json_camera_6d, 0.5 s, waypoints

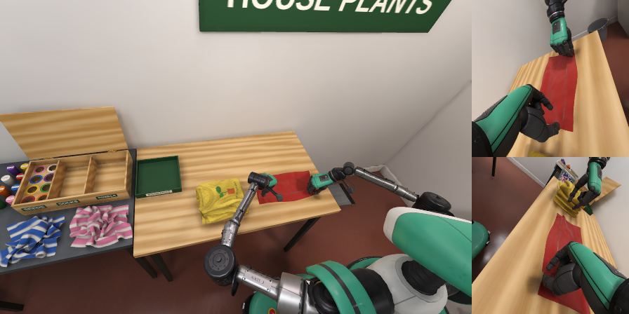R 406 188 1139, -11 63 77, -99 0 -14, 3, tips 16 33 124, 16 60 125, 6 43 73, -10 40 65, -21 39 59. L 148 168 1034, -11 63 77, -69 51 -51, 16, tips 15 -25 124, 15 -69 126, 7 -44 74, -10 -40 66, -21 -39 59. Base. Camera 971, 10 -64 -76
{"right": {"position": [0.406, 0.188, 1.139], "rotation": [0.085, 0.777, -0.624, -0.991, -0.002, -0.137], "gripper": 0.003, "thumb": [0.016, 0.033, 0.124], "index": [0.016, 0.060, 0.125], "middle": [0.006, 0.043, 0.073], "ring": [-0.010, 0.040, 0.065], "little": [-0.021, 0.039, 0.059]}, "left": {"position": [0.148, 0.168, 1.034], "rotation": [0.713, 0.589, -0.382, -0.693, 0.506, -0.513], "gripper": 0.016, "thumb": [0.015, -0.025, 0.124], "index": [0.015, -0.069, 0.126], "middle": [0.007, -0.044, 0.074], "ring": [-0.010, -0.040, 0.066], "little": [-0.021, -0.039, 0.059]}, "base": [0.000, 0.000, 0.000]}

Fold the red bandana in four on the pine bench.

{"right": {"position": [0.404, 0.188, 1.139], "rotation": [0.085, 0.777, -0.624, -0.991, -0.002, -0.137], "gripper": 0.002, "thumb": [0.015, 0.032, 0.124], "index": [0.015, 0.058, 0.125], "middle": [0.006, 0.043, 0.074], "ring": [-0.010, 0.041, 0.066], "little": [-0.022, 0.040, 0.059]}, "left": {"position": [0.147, 0.168, 1.034], "rotation": [0.713, 0.589, -0.382, -0.693, 0.506, -0.513], "gripper": 0.017, "thumb": [0.015, -0.026, 0.124], "index": [0.015, -0.069, 0.126], "middle": [0.007, -0.043, 0.074], "ring": [-0.010, -0.040, 0.066], "little": [-0.021, -0.039, 0.059]}, "base": [0.000, 0.000, 0.000]}
